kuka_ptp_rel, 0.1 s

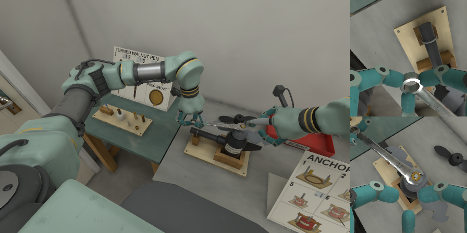R joints 71 42 -66 122 -134 84 -63, 500 -71 295, 35 50 -79, 48 -82 -31, 28, tips 0 -22 133, 20 11 132, -19 11 132. L joints 77 38 -77 107 -129 106 41, 480 133 219, 0 -18 -98, 99 12 -2, 20, tips 0 22 132, 15 -6 131, -13 -8 131. Torso joints 484. Base. Head 25 48. Camera 98 34 698, 60 28 -75, 42 -91 0

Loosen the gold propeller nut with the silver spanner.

R: PTP_REL {A1 0.00, A2 0.02, A3 0.01, A4 0.06, A5 -0.02, A6 0.01, A7 0.03}
L: PTP_REL {A1 -0.60, A2 0.07, A3 0.40, A4 2.01, A5 -1.09, A6 0.42, A7 3.87}
L: GRIP(5.3)
